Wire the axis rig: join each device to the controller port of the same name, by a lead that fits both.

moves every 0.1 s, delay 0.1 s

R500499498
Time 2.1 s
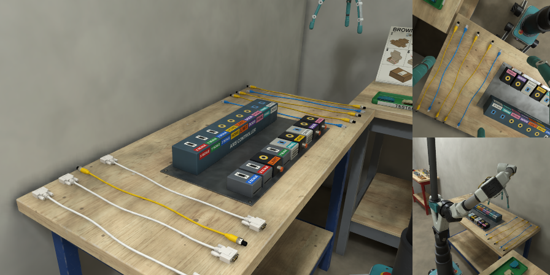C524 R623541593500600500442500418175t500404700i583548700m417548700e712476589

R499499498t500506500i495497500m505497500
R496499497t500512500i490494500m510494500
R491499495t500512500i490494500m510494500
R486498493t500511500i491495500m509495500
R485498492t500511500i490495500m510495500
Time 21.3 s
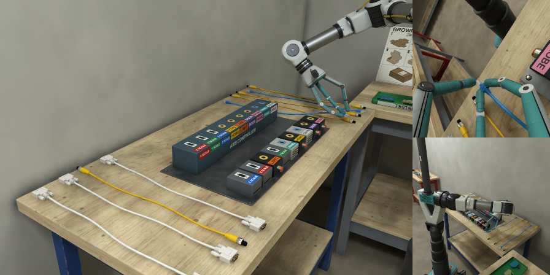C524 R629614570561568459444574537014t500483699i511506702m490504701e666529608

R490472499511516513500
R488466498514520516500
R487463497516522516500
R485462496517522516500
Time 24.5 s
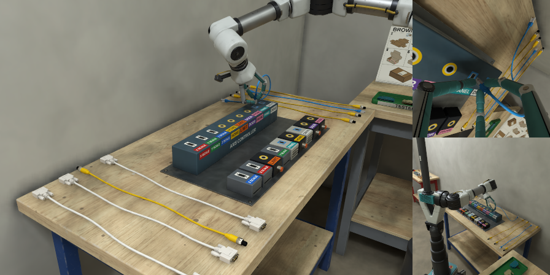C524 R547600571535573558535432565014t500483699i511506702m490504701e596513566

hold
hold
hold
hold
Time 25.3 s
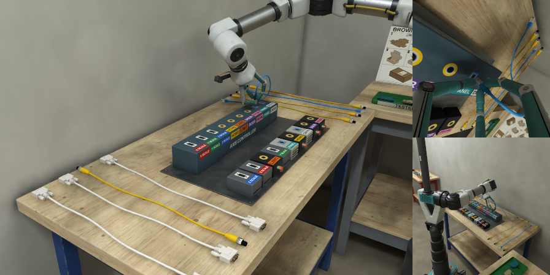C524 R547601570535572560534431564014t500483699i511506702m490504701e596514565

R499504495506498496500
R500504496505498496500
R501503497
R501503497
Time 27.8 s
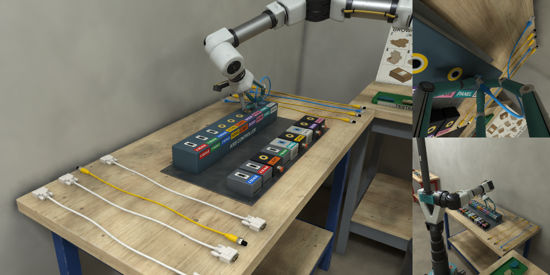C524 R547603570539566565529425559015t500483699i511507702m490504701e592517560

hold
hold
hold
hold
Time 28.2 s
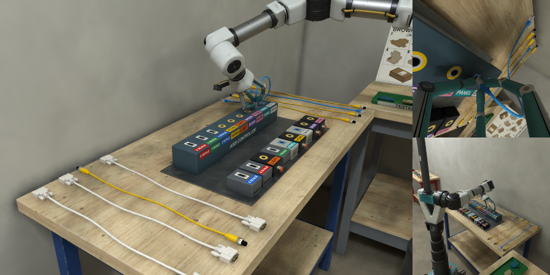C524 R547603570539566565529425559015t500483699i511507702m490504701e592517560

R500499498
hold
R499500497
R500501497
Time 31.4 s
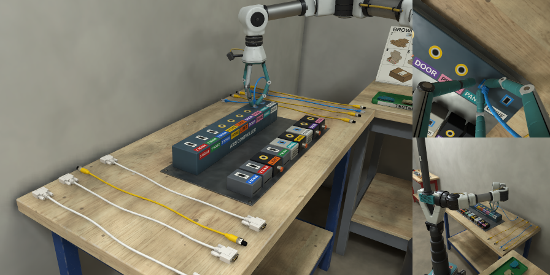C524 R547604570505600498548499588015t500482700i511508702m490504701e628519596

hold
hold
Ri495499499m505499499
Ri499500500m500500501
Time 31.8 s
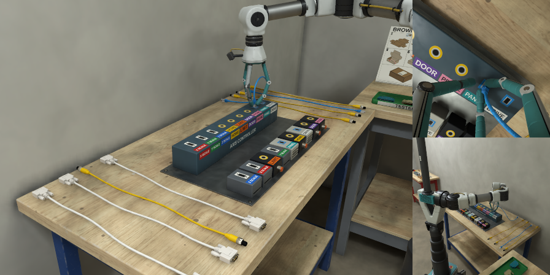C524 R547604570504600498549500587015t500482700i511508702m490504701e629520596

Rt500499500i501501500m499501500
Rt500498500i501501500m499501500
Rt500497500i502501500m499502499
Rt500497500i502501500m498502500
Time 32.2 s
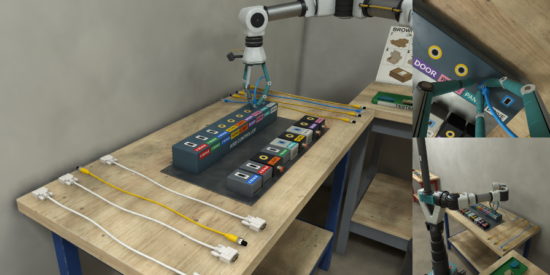C524 R547605570505600497549500587019t500481700i513509702m488505701e629520596

Rt500497500i506503499m494504499
Rt500499500i504502498m495504499
Rt500502500i502500498m498503499
Rt500503500
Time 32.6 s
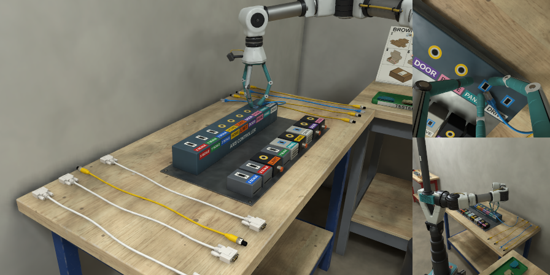C524 R547605570505600497549500587028t500478700i517511701m483509700e629520596

hold
Rt500501500i499499500
hold
hold
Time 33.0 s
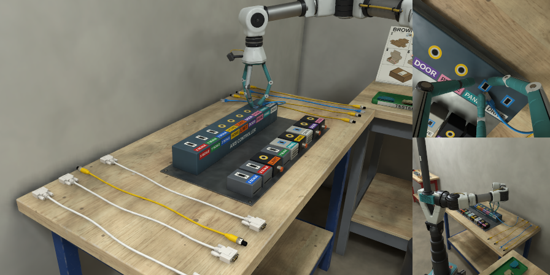C524 R547605570505600497549500587025t500481700i516509700m483510700e629520596

R501497499500501501500
R502494499501502502500
R502489499501504502500
R503484499502506503500
R503482500502507503500
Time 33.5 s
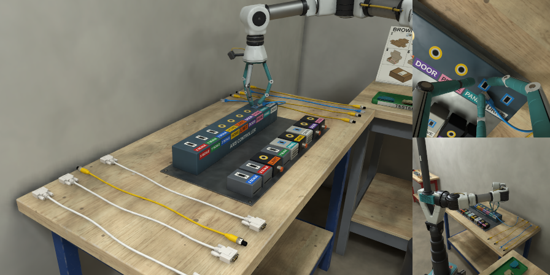C524 R547603570503600498551500586025t500481700i516509700m483510700e630519597

R503483500502507503500
R503486500502506502500
hold
hold
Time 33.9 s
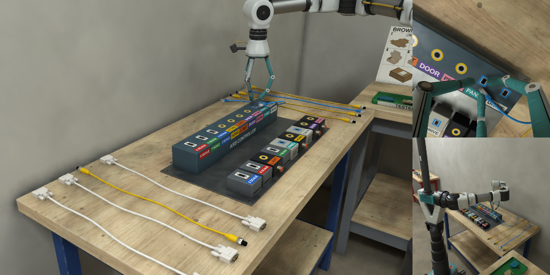C524 R547599571500600500557500582025t500481700i516509700m483510700e632518598

hold
hold
hold
hold
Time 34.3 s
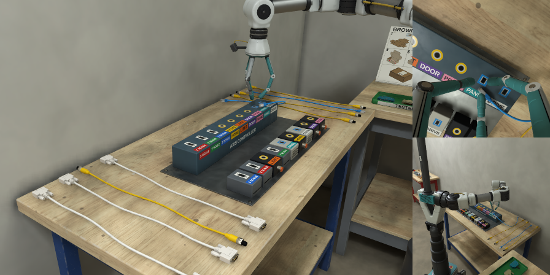C524 R548598571500600500557500582025t500481700i516509700m483510700e632517598

hold
hold
hold
hold
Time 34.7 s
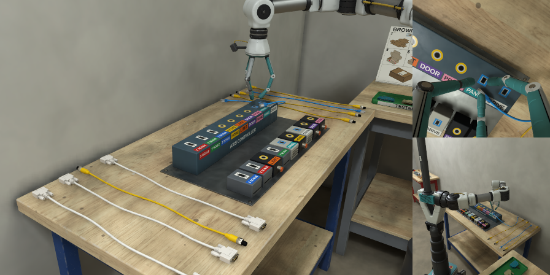C524 R548598571500600500557500582025t500481700i516509700m483510700e632517598

hold
hold
hold
hold
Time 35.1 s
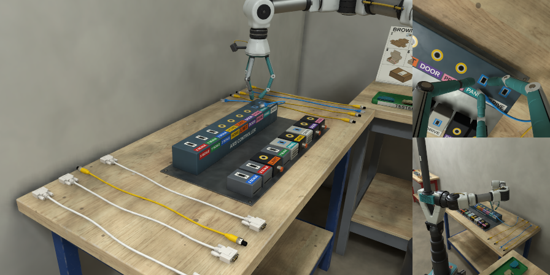C524 R548598571500600500557500582025t500481700i516509700m483510700e632517598

hold
R501497500497500502500t500503500i498499500m503498500
R502494501494500504500t500504498i495497498m505497498
R506493503490501507500t500512496i485491494m514491494
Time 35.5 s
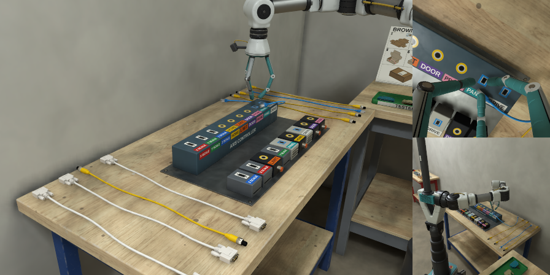C524 R547598571499600499557501582022t500483700i515509700m485509700e633517598

R510492506486503511500t500503499i496498499m504498499
R516494508483505513500t500506499i493496498m507496498
R521497510481508515500t500494503i508505504m493504504
R524499511481509516500i507504503m493504503
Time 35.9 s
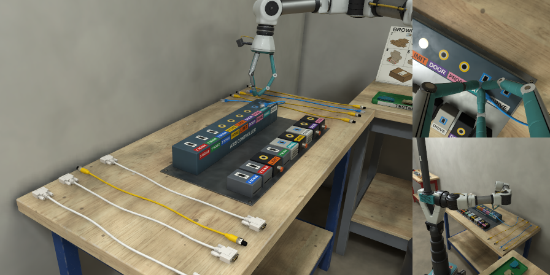C524 R550596572488598485559519578003t500490697i506503697m494503696e643520603

R526502512481510516500
R527502512481510516500
R527503511482510517500
R527504511482510517500
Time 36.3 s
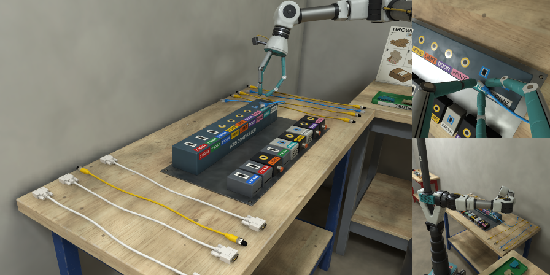C524 R555597574472591469561541568018t500484700i513508700m486508700e664525608

R527504510483511518500
R527505510484511518500
R526505509485510518500
R522504508488508515500e547502492
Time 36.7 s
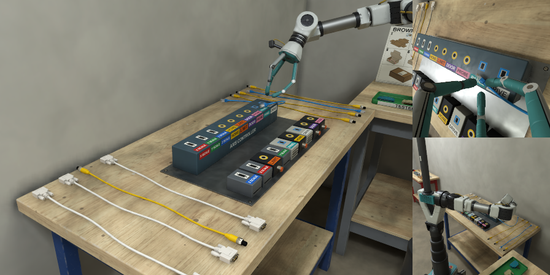C524 R562597577452577458558564551018t500484700i513508700m486508700e685527608

R517503506491507511500
R510502504
R505499501497502504500
hold
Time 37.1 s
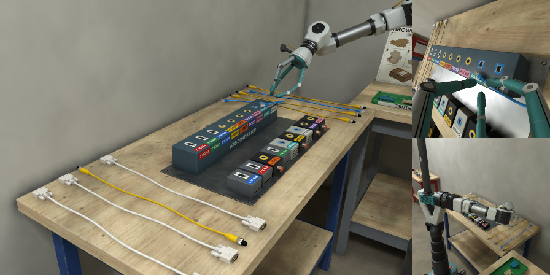C524 R567598579438564454551577538018t500484700i513508700m486508700e698528606

hold
R500498498500500500500
hold
hold
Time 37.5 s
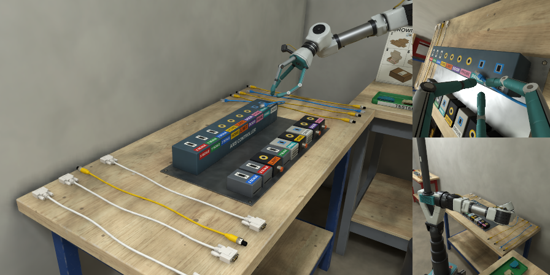C524 R567598579438563454551578537018t500484700i513508700m486508700e699528606

R501499499
R500499498
R497500495
R491501491501499499500
R484503486502498498500
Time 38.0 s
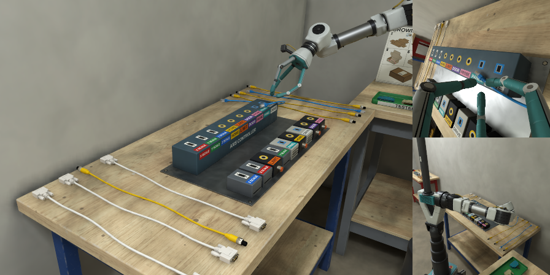C524 R567598579438563454551578538018t500484700i513508700m486508700e699528606

R479505483503498497500
R477509482503498497500
R480511483
R485512487
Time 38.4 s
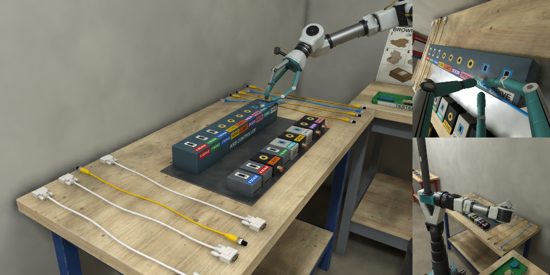C524 R560601574441566454552575541018t500484700i513508700m486508700e691528607

R490511490
R495509494
R498506496
R500503498
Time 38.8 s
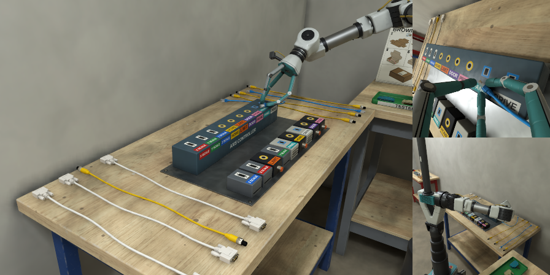C524 R557605572441567454552575541018t500484700i513508700m486508700e686530608

hold
hold
hold
R501499498i492496500m508495500
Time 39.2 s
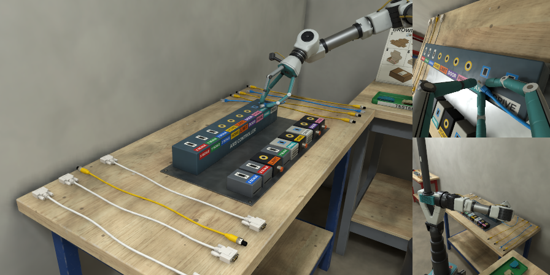C524 R557605572441567454552575541018t500484700i513508700m486508700e685530608

hold
Ri493496500m507496500
Ri491496498m511496498
Ri487496497m515495496
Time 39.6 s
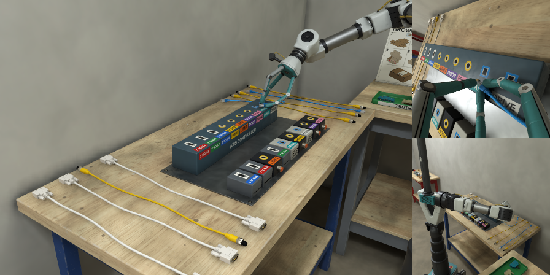C524 R557606571441567454552575541012t500484700i510504701m489504701e685530608

Ri484496495m519494494
Ri481498493m521494491
Ri479501492m522496491
Ri478504492m522498491
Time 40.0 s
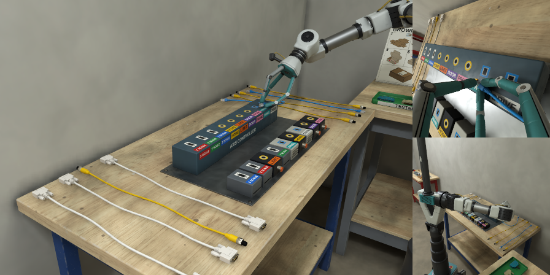C524 R557606571441567454552575541010t500484700i509501701m491503701e685530608

hold
hold
hold
hold
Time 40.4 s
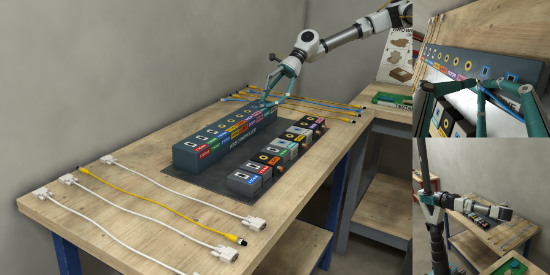C524 R557606571441567454552575541011t500484700i508504700m491506701e685530608

R501494499501500499500
R500488498501500498500
R500481498502500497500
R500476498503500496500
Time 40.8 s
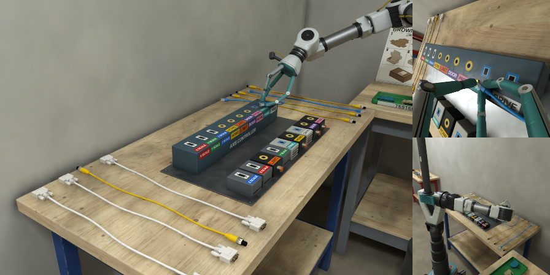C524 R557604571442568455553574542011t500484700i508504700m491506701e685530608

R500476498503500496500
R500479498503500496500
R500486498
hold
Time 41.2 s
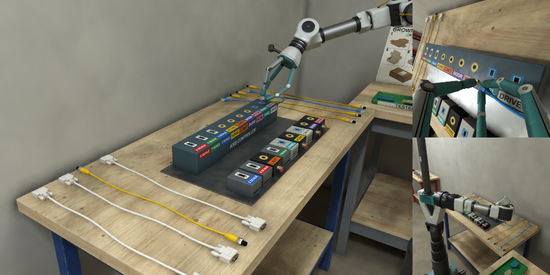C524 R557598571445571457556570544011t500484700i508504700m491506701e685529608

hold
hold
hold
hold
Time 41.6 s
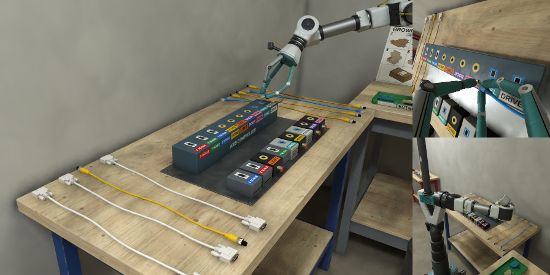C524 R557597571445572457557570544011t500484700i508504700m491506701e685529608

hold
hold
R500498498502497498500
R499496498504493496500
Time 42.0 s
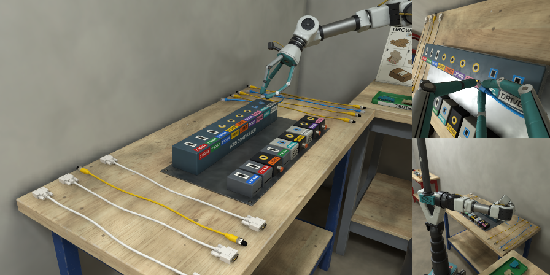C524 R557597571445572457557570544011t500484700i508504700m491506701e685529608

R497494498508487492500
R495493498511482489500
R494491497515478487500
R494491497517476486500
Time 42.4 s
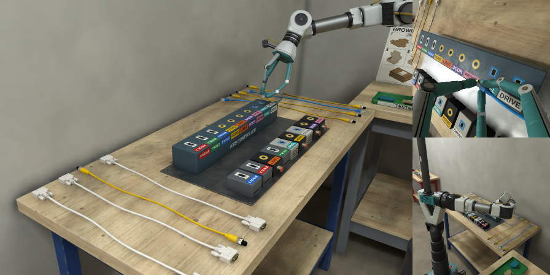C524 R557596571458579456555561557011t500484700i508504700m491506701e678529609

R495490496519474487500
R496490495520474487500
R496490494521474489500
R496491494522474491500
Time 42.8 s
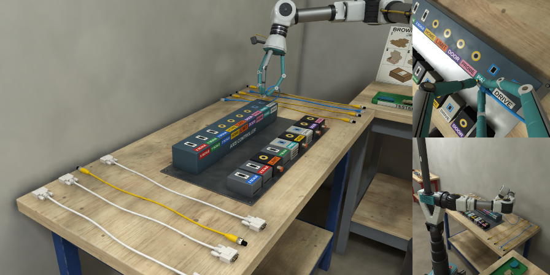C524 R556595571478590463545543578011t500484700i508504700m491506701e661527608

R497492493522474492500
R498493493523474494500e463485489
R499493493523474496500e467485489
R500493493523474497500e473484490
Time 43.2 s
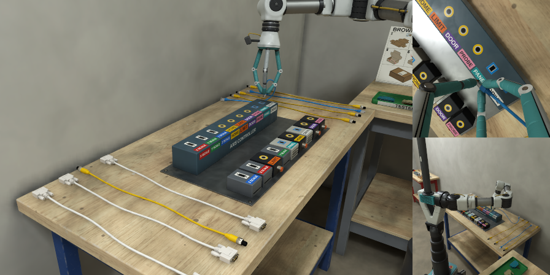C524 R556593570496599484520517597011t500484700i508504700m491506701e647524604

R501494493523474499500
R501494493523474500500
R502495493523474502500
R503495493523474504500
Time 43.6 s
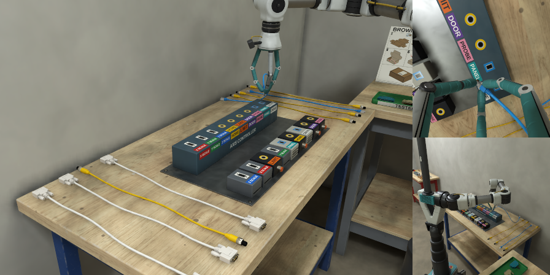C524 R556592570498600505495495600011t500484700i508504700m491506701e639519601

R504495494523474506500
R505496494522474507500
R505497495521474509500
R504498496520474510500
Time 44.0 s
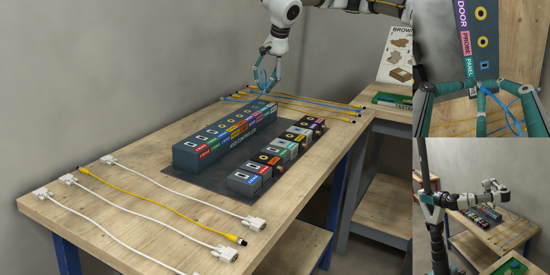C524 R556591570487595530466467588011t500484700i508504700m491506701e638516600

R504501497520474512500
R502504498519474513500
R501507499518474514500
R499509500516474515500e532508511
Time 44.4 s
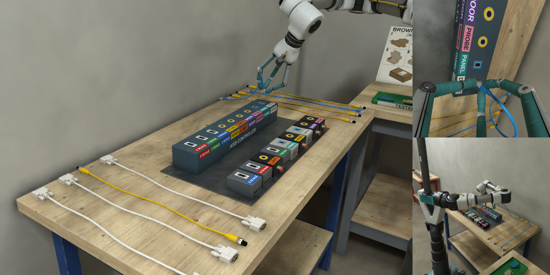C524 R556591571465584542450445567011t500484700i508504700m491506701e642516602

R496512500514476515500e532511511
R493515500511479514500
R492518499508485510500
R492521499505491506500
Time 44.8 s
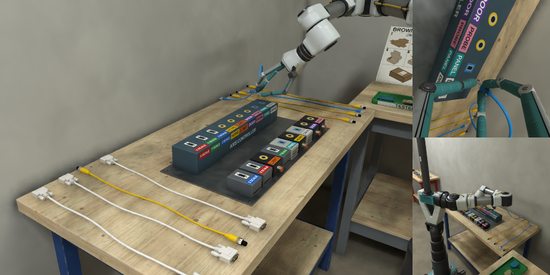C524 R552594571442570542446429544011t500484700i508504700m491506701e650519605

R494518499
R497514498
R499507499500499501500
R500503499
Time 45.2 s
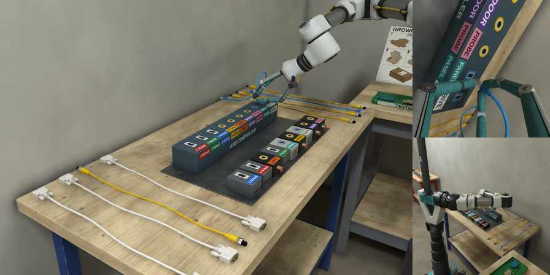C524 R550600571437567541446425539011t500484700i508504700m491506701e651522605

hold
hold
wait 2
R501500498501501498500
R501502497501503497500
